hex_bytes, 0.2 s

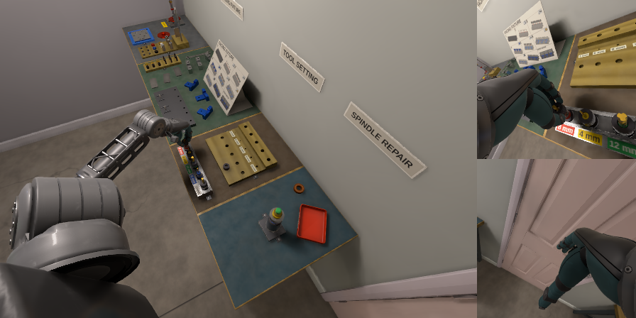R 345 297 -346, 0 100 0, 89 0 45, 96, tips 15 -12 123, 21 106 124, 4 106 125, -13 107 122. L -221 699 561, 0 100 0, -42 0 -91, 19, tips 15 -28 124, 24 -62 125, 7 -62 125, -10 -43 56. Base. Head 63 56. Camera 781, 0 83 56, 100 0 0

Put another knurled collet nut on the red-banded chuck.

8008008008008008000008008008008008008008008008008008008008037FF849800800800F52800800800800800800800800800800800800800800800800800
